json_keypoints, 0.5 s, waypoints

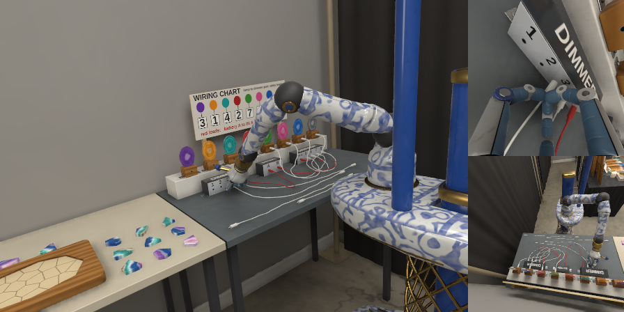R 650 244 846, 69 -7 -72, 27 -90 34, 0, tips 0 -8 133, 5 4 130, -7 7 134. Base. Camera -491 943 1347, 81 -52 -26, -56 -82 -11
{"arm": {"points": [567.8, 252.7, 932.9, 647.4, 253.7, 842.6, 652.8, 235.2, 849.5], "thumb": [0.0, -8.2, 133.1], "index": [4.9, 3.6, 130.3], "middle": [-7.4, 7.2, 133.8]}, "base": [0.0, 0.0, 0.000]}

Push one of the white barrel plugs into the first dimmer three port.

{"arm": {"points": [568.5, 252.0, 932.0, 648.5, 252.7, 842.0, 653.7, 234.6, 848.8], "thumb": [0.0, -5.8, 126.5], "index": [2.4, 1.1, 123.3], "middle": [-0.9, 0.2, 122.3]}, "base": [0.1, 0.0, 0.000]}
